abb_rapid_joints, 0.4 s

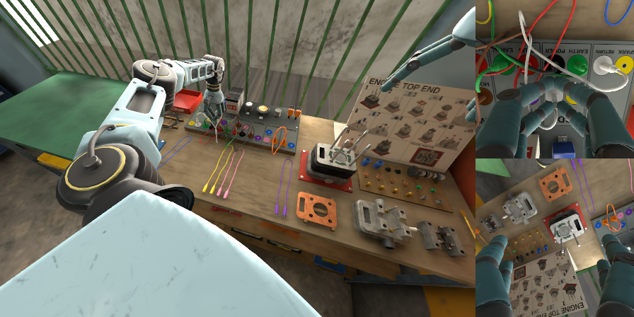R joints 126 -12 -127 24 -37 107 121, 548 -23 1226, 0 0 -100, 0 100 0, 112, tips 19 -66 131, 19 66 131, -19 66 131, -19 -66 131. L joints 90 56 -113 43 -73 82 100, 489 556 886, -15 -2 -99, -43 90 4, 0, tips 19 5 130, 19 -7 130, -19 -8 131, -19 10 132. Torso joints 707. Base. Head 43 54. Camera 109 53 1397, 43 40 -81, 68 -74 0
T_ROB_R: MoveAbsJ [126.2,-11.5,-127.2,23.8,-36.8,107.1,121.3], vmax, fine, tool0;
T_ROB_R: g_MoveTo 111.7;
T_ROB_R: Set_thumb [18.6,-65.9,131.2];
T_ROB_R: Set_index [18.6,65.7,131.2];
T_ROB_R: Set_middle [-18.6,65.7,131.2];
T_ROB_R: Set_ring [-18.6,-65.7,131.2];
T_ROB_L: MoveAbsJ [89.7,56.4,-113.4,42.7,-73.4,82.4,99.9], vmax, fine, tool0;
T_ROB_L: g_MoveTo 0.0;
T_ROB_L: Set_thumb [18.5,5.2,130.4];
T_ROB_L: Set_index [18.6,-6.6,130.5];
T_ROB_L: Set_middle [-18.6,-7.9,131.1];
T_ROB_L: Set_ring [-18.6,10.1,131.5];
Set_torso [706.9];
Set_base [0.0,0.0,0.0];
Set_head [42.6,53.7];

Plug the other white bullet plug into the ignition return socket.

T_ROB_R: MoveAbsJ [126.5,-11.0,-127.2,24.7,-36.7,106.7,121.5], vmax, fine, tool0;
T_ROB_L: MoveAbsJ [90.0,56.5,-113.4,42.9,-73.5,82.7,100.1], vmax, fine, tool0;
T_ROB_L: Set_thumb [18.5,1.1,128.5];
T_ROB_L: Set_index [18.6,0.4,127.5];
T_ROB_L: Set_middle [-18.6,1.2,127.1];
T_ROB_L: Set_ring [-18.6,-0.4,127.6];
Set_base [-0.1,-0.1,0.0];
